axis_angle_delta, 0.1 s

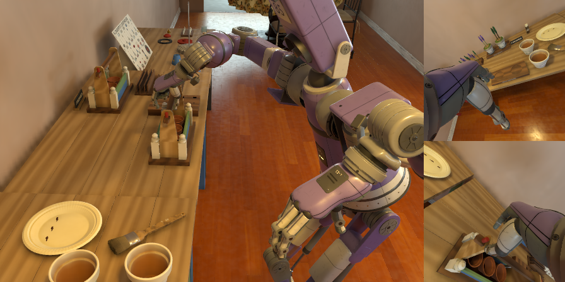R 441 -370 1043, -2 -21 -98, 95 -30 5, 28, tips 15 17 124, 15 77 126, 6 44 74, -10 40 66. L 343 442 1192, 0 0 -100, -100 0 0, 96, tips 15 12 123, 21 -106 124, 4 -106 125, -13 -107 122. Base. Camera 629 852 1663, -24 -82 -53, -96 27 1

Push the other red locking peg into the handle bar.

right position: -0.1 0.0 4.7; rotation: 1.00 -0.06 0.00 6.7; gripper: 3.2; thumb: 0.0 -0.3 0.0; index: 0.0 0.3 0.0; middle: 0.0 0.0 -0.1; ring: 0.0 0.0 0.0
left position: 0.0 0.0 0.0
base: 0.0 0.0 0.0
